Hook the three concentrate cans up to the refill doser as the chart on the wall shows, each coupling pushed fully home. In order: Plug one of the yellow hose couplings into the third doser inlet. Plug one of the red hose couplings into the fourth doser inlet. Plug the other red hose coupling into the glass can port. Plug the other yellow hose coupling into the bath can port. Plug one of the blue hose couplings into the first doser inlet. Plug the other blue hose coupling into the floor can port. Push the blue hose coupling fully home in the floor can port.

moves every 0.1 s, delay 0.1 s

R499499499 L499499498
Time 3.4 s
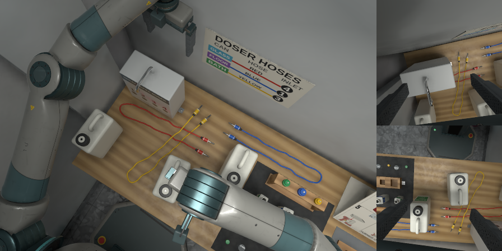C577 R508685247500600500418500557128e572656209 L489685358500600500582500443128e424650312

Re502494494
Re503481485
Re503470476
R500499498e501463472
Re499461470
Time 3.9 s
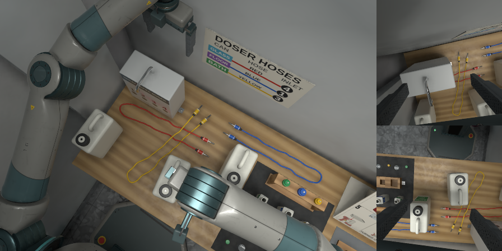C577 R508685248500600499418500557128e573651206 L489685358500600500582500443128e424650312

Re497461470
Re494461471
Re491461472
Re488461473
Re485462475
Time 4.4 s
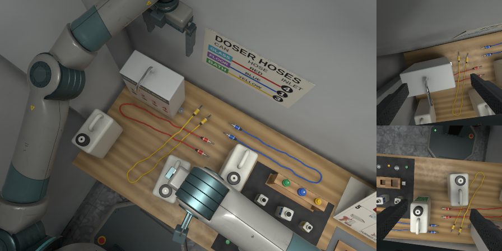C577 R508685247500600499418500557128e571634194 L489685358500600500582500443128e424650312

Re483463476
Re480463477
Re478464478
Re477466480
hold
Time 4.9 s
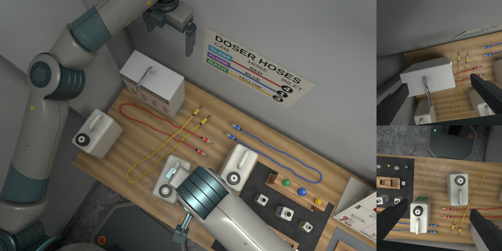C577 R508685247500600499418500557128e564619184 L489685358500600500582500443128e424650312

hold
hold
hold
hold
hold
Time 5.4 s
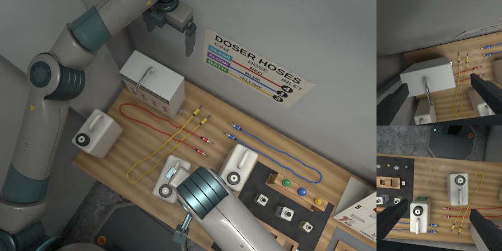C577 R508685247500600500418500557128e560613180 L489685358500600500582500443128e424650312

hold
R499504504501500500460e498501505
R499512511502500499460
R499525522503500499460
R500538533504499498460
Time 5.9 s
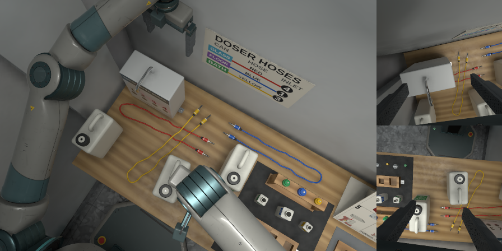C577 R508687249500600501418500557086e559613181 L489685357500600500582500443128e424650312

R500548542506499498460e497518539
R499554547507499498477e496520542
R499556549507499498500e494522544
R499557549507499497500e493525545
R499557549508499497500e492528546
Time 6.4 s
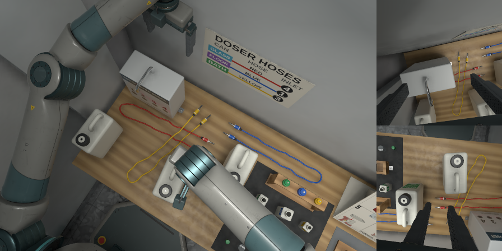C577 R508707267503600508417498556034e558619195 L489685358500600500582500443128e424650312

R499557550508499497500e491530545
R499557550508499498500e490532545
R500557550508499498500e489534544
R500557550508499498500e488536543
R500557550508499497500e486538543
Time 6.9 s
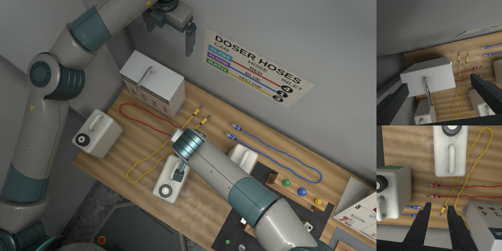C577 R508730287506598517417496555034e553630213 L488685358500600500582500443128e424650312

R500557550508499497500e484541542
R500557550508499497500e483543540
R500557550508499497500e482546539
R500557550508499497500e481548537
R500556550508499497500e480550535
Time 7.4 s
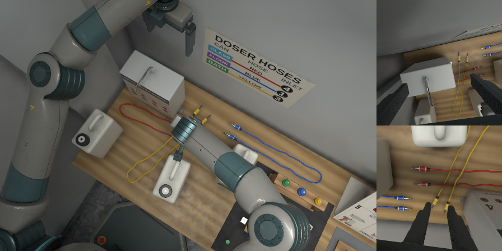C577 R508753308509596526416494553034e547645229 L488685358500600500582500443128e424650312

R500556550508499498500e479553533
R501556545508499498500
R503554539507499498500e487558523
R504545528e495555515
R504534518504500499500e499545509
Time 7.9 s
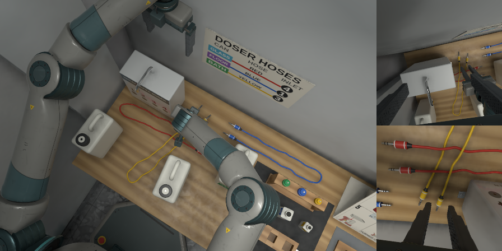C577 R508776326512593534415492552034e539665241 L488685358500600500582500443128e424650312

R503520509503500499500e500530505
Re500516502
R501502501
hold
hold
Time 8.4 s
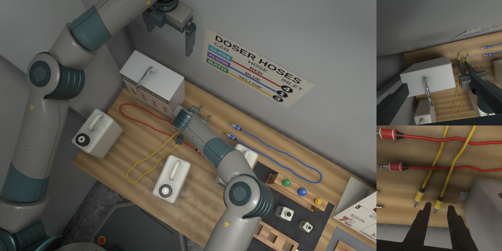C577 R509783330512592536415491551034e539676243 L488685358500600500582500443128e424650312

hold
hold
hold
R500498497
R500497497
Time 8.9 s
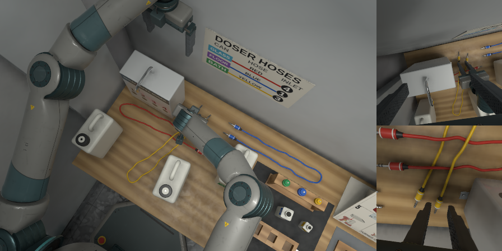C577 R509783330513592536415491551034e539676243 L488685358500600500582500443128e424650312

hold
hold
hold
R501506501501500499500
R502513505503501499500
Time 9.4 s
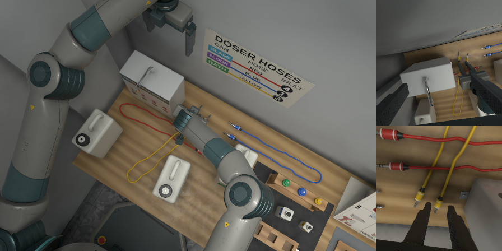C577 R509783330513592536415491551034e539676243 L488685358500600500582500443128e424650312

R503524509504501498500e497533505
R504531513505502497500e497541504
R505530513e494540505
R504524510
R503514506
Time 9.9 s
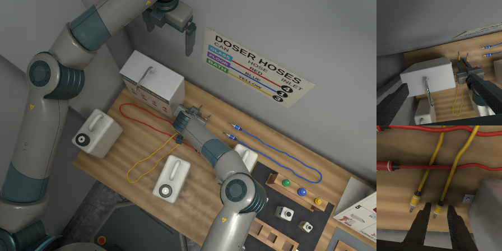C577 R510793334516590540415492552034e538686245 L488685358500600500582500443128e424650312

hold
hold
hold
hold
R500499498501500500466
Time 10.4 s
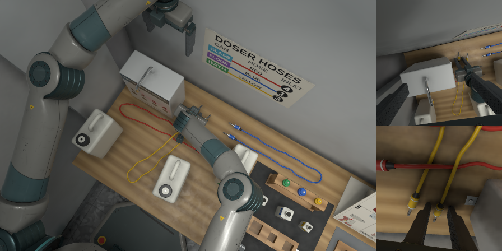C577 R511796335516590541415492552034e537690245 L488685358500600500582500443128e424650312

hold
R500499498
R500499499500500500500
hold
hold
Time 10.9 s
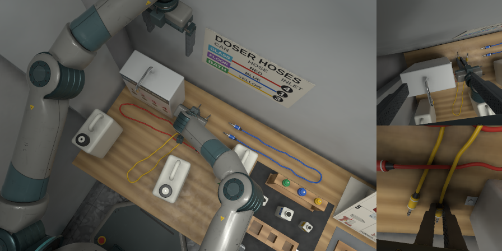C577 R511796335516590541415491552014e537690245 L488685358500600500582500443128e424650312

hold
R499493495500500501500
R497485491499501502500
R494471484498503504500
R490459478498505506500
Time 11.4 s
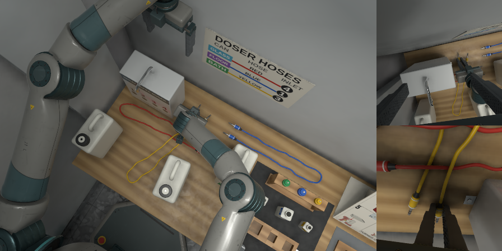C577 R510794334515590541416491553014e538688245 L488685358500600500582500443128e424650312

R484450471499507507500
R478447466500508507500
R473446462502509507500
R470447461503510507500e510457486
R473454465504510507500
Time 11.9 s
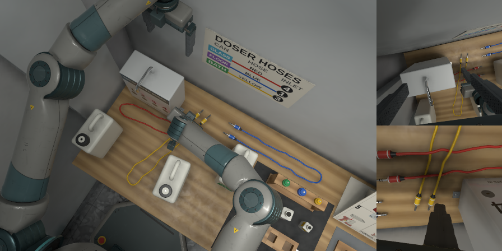C577 R503774323511591540423483561000e544673240 L488685358500600500582500443128e424650312

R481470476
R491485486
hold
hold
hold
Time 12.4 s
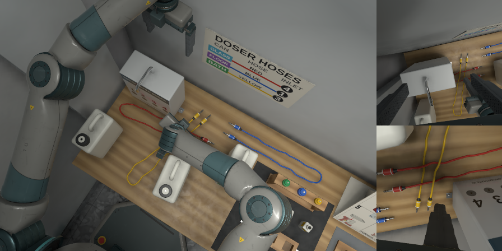C577 R497765315510590542428477566000e546664237 L488685358500600500582500443128e424650312

hold
R505502502500499498534
R510506507499497496500
R519516518498495492500
R525525527497493489500
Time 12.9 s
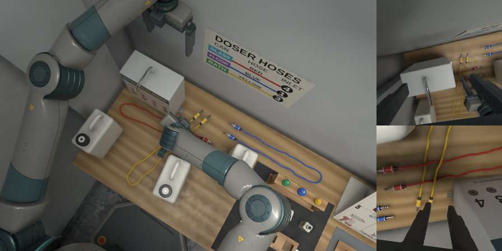C577 R499766317511590541427479565034e546664237 L488685358500600500582500443128e424650312

R526536527496492486500
R521541522495492485500
R514538513496493487500
R507530506498495490500
R504518501
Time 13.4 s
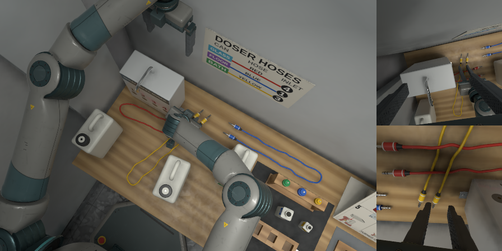C577 R507780326523590537418497558034e538674244 L488685358500600500582500443128e424650312

hold
hold
hold
hold
R501505501
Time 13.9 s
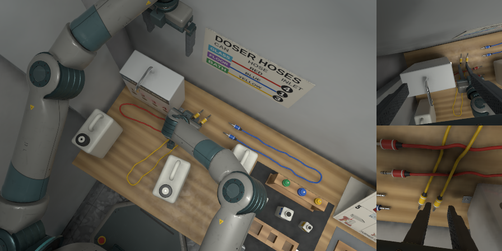C577 R507784326525589538417500556034e536677245 L488685358500600500582500443128e424650312

R503512503499500500500
R506521507498499501500
R508527510e501538502
R508527509e501538501
R507522507499500501500e501533500
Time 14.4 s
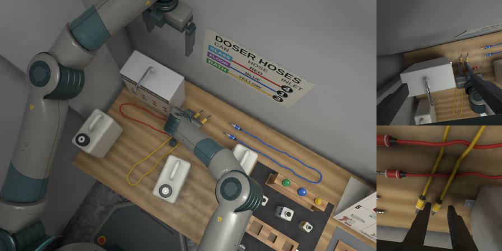C577 R509791329525590536417500556034e535683246 L488685358500600500582500443128e424650312

R505513504e499519500
hold
hold
hold
hold
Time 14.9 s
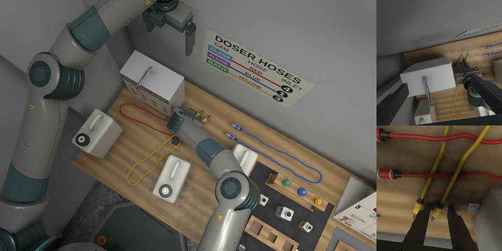C577 R510796331524590535417500556034e535690246 L488685358500600500582500443128e424650312

R500499499501500500466
hold
R500499498
hold
hold
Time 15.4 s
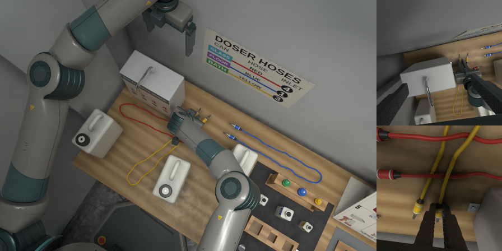C577 R510796331524590536417500556014e535690246 L488685358500600500582500443128e424650312

hold
hold
R499492496500501500500
R496484493501502501500
R489470487503503502500
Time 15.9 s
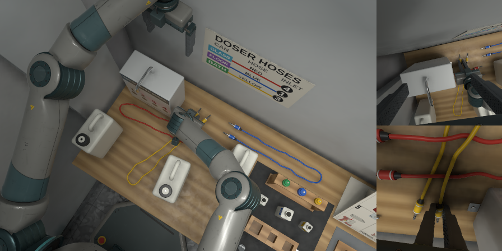C577 R510795330524590536417500556014e535690246 L488685358500600500582500443128e424650312

R481460481504504503500
R468459476505504502500
R455466472505504500500
R444476471505501500500
R436483472506499501500
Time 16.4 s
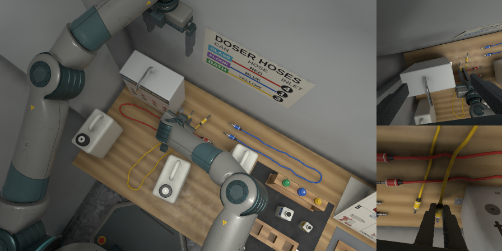C577 R499781323524588540420494560014e537679245 L488685358500600500582500443128e424650312

R432488474506496506500
R429492477508494511500
R428495485510493515500
R429498494512494517500
R441501509512495517500
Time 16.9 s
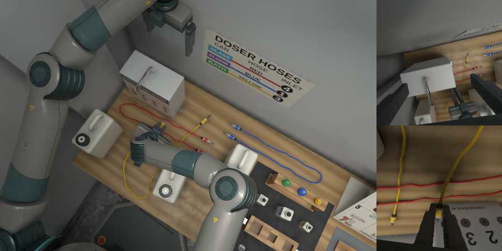C577 R472778314512585551418479554014e531677248 L488685358500600500582500443128e424650312

R457504521511496515500
R478505525509497511500
R494505523
R502503515e503507499
hold
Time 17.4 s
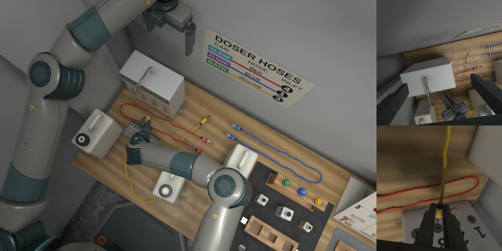C577 R459780322496579561421460547015e530688248 L488685358500600500582500443128e424650312

R502500502
hold
hold
hold
R502498503
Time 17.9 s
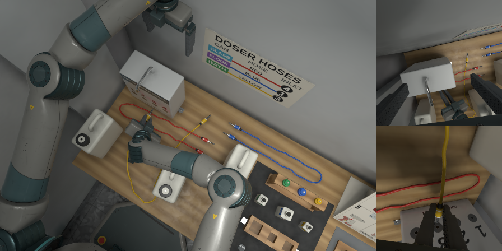C577 R459780324496579561421460546015e530688248 L488685358500600500582500443128e424650312

R503497508
R505496512
R506497514500500501500
R507497514
R509498514
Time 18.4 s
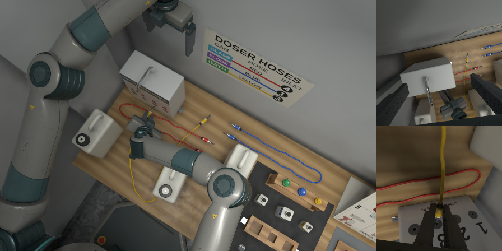C577 R461780328496579561421460547015e530688249 L488685358500600500582500443128e424650312

R509498513500500500500
R509499514
R509499514
R511499517
R511499516
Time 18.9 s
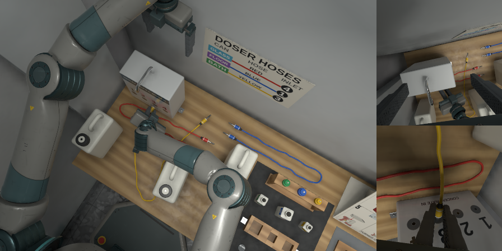C577 R463779332495580560421460547015e529688249 L488685357500600500582500443128e424650312

R512499517
R512498517
R508499510
R503499502
R500499497
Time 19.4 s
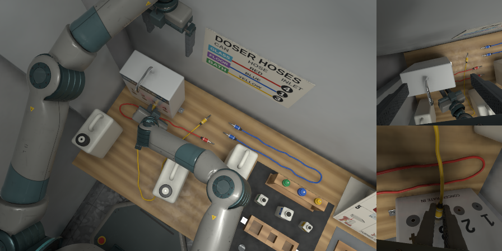C577 R465779335494580559421460547015e529688249 L488685357500600500582500443128e424650312

R499499496
hold
hold
hold
hold
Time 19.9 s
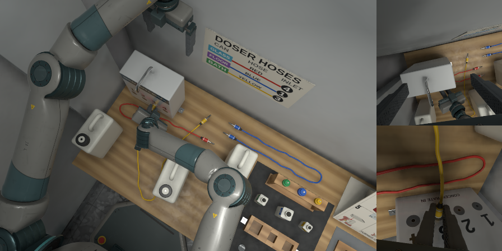C577 R465780335495579561421459546015e530688249 L489685358500600500582500443128e424650312

hold
R500498496500500500519
hold
R500498498
hold
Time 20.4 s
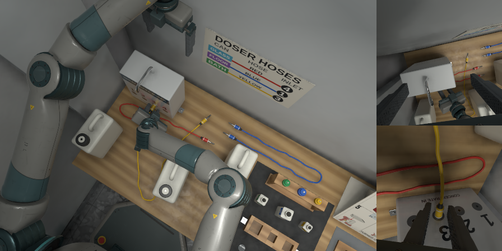C577 R465779334495579561421459546034e530688248 L488685358500600500582500443128e424650312

hold
hold
R500499498
hold
hold
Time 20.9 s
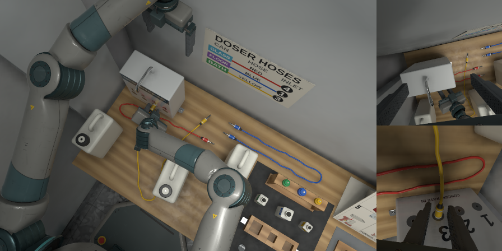C577 R464779334495579561421459547034e530688249 L488685358500600500582500443128e424650312

hold
R501493494501501500500
R501486488501503501500
R503473478501507502500e511483495
R507464470501511503500e514477493
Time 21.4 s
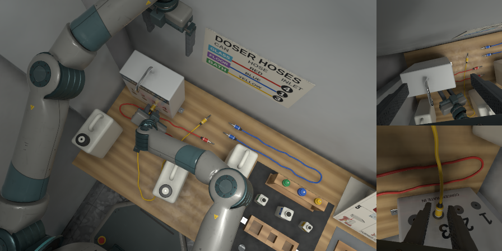C577 R465777332496579561422459548034e531687248 L488685358500600500582500443128e424650312

R513468469499516502500e511478494
R518480471496520501500e502484498
R523491476493522499500
R525498479492524498500
R526500481492524498500
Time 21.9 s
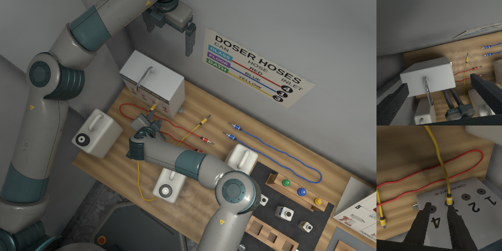C577 R471768322509581558437460566034e534679246 L488685358500600500582500443128e424650312

R527502481492524497500
R530502481492524497500
R533502482492525497500
R537502483493525497500
R539503484493525497500
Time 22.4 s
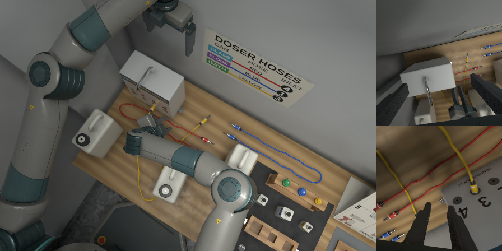C577 R482769315528586542462470587034e531678247 L488685358500600500582500443128e424650312

R542504485493524497500
R543505486493524497500
R544505487493524497500
R544506488492524497500
R543506489492524497500
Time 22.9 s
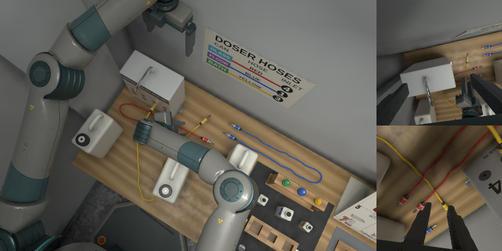C577 R499771310543588522492480598034e532680247 L488685358500600500582500443128e424650312

R541509489492524497500
R534517490493523497500
R524526491494522497500
R513529493496517497500
R506526495497513498500
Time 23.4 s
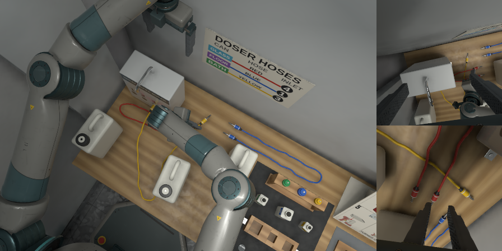C577 R513778307549587497523490597034e532686248 L488685358500600500582500443128e424650312

R503517497
hold
hold
hold
R500499498
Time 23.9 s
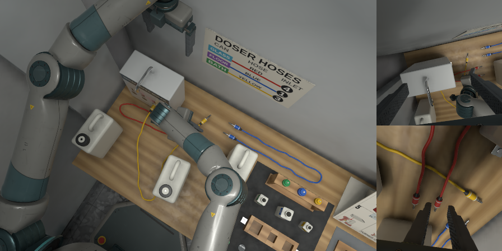C577 R514784306550586491532492594034e528692249 L488685358500600500582500443128e424650312

hold
hold
R502500499498498502500
R505504499497496504500
R511515497495494506500
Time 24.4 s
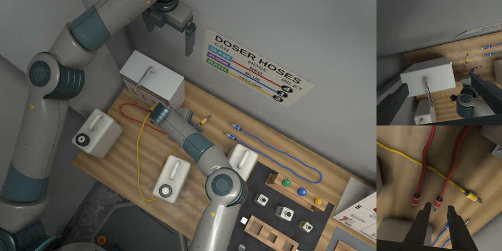C577 R514784306549587491531493595034e528692249 L488685358500600500582500443128e424650312

R517526496495494507500
R518530495496495505500
R516528495
R510518496
R505510497
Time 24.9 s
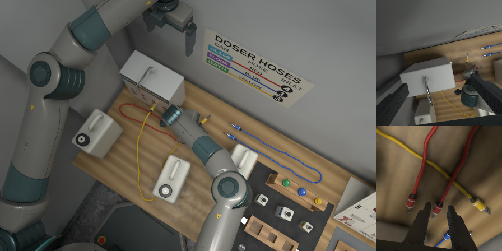C577 R520794305544589489525500597034e533698247 L489685358500600500582500443128e424650312

hold
hold
hold
hold
R500499499500500500466
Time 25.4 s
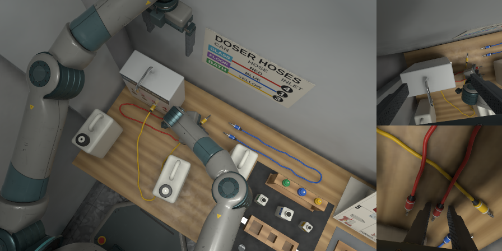C577 R521796305544589489524500597034e533700246 L488685358500600500582500443128e424650312

hold
hold
hold
hold
hold
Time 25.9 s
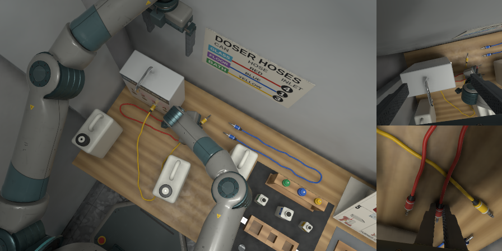C577 R521796305544589489524500597014e533700247 L488685358500600500582500443128e424650312

R499490499501499500500
R498480499501498501500
R494463500502494501500
R488451500502489501500
R478449501503483500500
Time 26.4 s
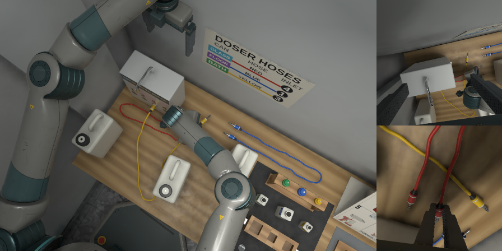C577 R520789305544590492521499598014e535696246 L488685358500600500582500443128e424650312

R469455502503479500500
R464462502504476500500
R461467502504475501500
R459471502504475501500
R459476502504474501500
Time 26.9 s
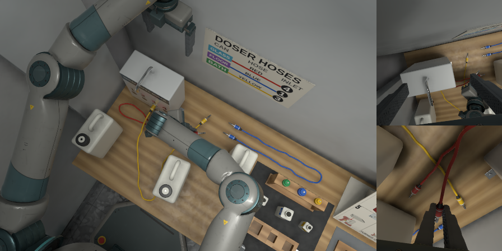C577 R507772307543590510490493599014e536682245 L488685358500600500582500443128e424650312

R458482502504474501500
R458488502505474501500
R457495501505474501500
R457501501505474501500
R457508501505474501500
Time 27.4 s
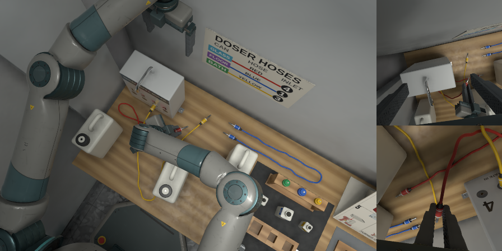C577 R490767308535589530456487589014e534676246 L488685358500600500582500443128e424650312

R457514501505474501500
R457519501505474501500
R458521502505474501500
R466522508504475501500
R477520515504477501500
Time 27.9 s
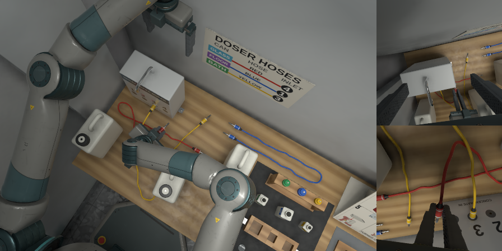C577 R473774309521586546428482567014e530679248 L488685358500600500582500443128e424650312

R490516520503482501500
R501511520503488501500
R504506514
R504502507
hold
